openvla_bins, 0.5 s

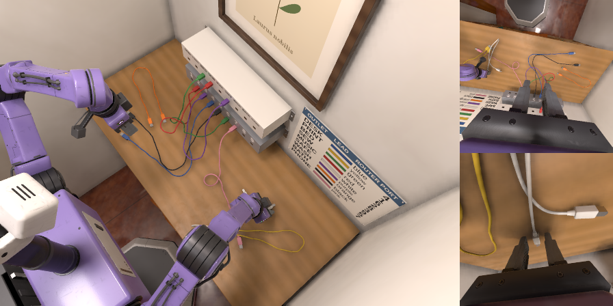R 136 200 1219, 43 14 89, -46 -81 36, 34. L -274 -74 900, 12 30 95, -62 -72 31, 27. Base. Camera 1220, 1 -40 -91

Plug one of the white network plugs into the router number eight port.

128 129 131 128 128 128 92 128 128 128 128 128 128 74 128 128 128
